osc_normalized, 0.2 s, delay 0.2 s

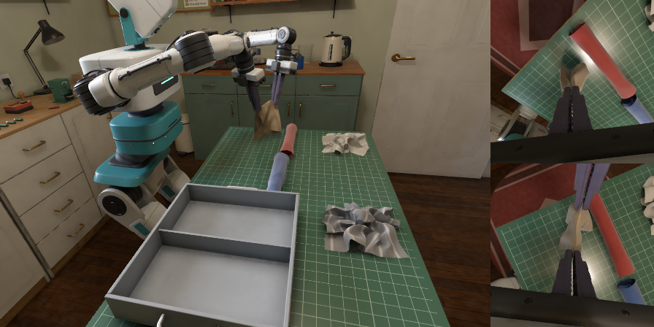R 444 144 156, 18 25 -95, 81 -59 0, 4. L 509 226 156, -16 -20 -97, 79 -61 0, 3. Base. Camera 589 -904 508, -17 85 -50, 98 17 -5

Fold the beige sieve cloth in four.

[0.084, 0.046, -0.006, 0.009, -0.003, 0.223, 0.92, 0.001, 0.078, -0.004, -0.001, -0.002, 0.211, 0.94, 0.000, 0.000, 0.000]
